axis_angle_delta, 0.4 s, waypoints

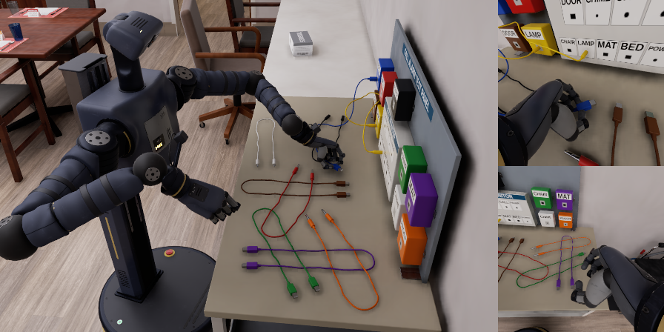R 440 -249 224, 3 50 -87, 100 -7 0, 14, tips 18 26 107, 18 67 108, 6 43 75, -10 40 67, -21 39 59. L 612 294 15, 40 -30 -87, -59 -80 0, 2, tips 19 -36 106, 18 -63 109, 6 -43 67, -10 -40 59, -21 -40 54. Base. Camera 840 -1012 941, -32 76 -57, 93 36 -4

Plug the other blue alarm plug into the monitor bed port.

right position: 0.0 0.0 0.0; gripper: 1.5; thumb: 0.0 0.0 0.0; index: 0.0 0.0 0.0; middle: 0.0 0.0 0.0; ring: 0.0 0.0 0.0; little: 0.0 0.0 0.0
left position: 0.0 0.0 5.9; gripper: 0.0; thumb: 0.4 -2.9 -2.5; index: 0.8 3.4 -2.8; middle: 0.0 -0.1 -0.4; ring: 0.0 -0.1 -0.2; little: 0.0 -0.1 -0.2
base: 0.0 0.0 0.0
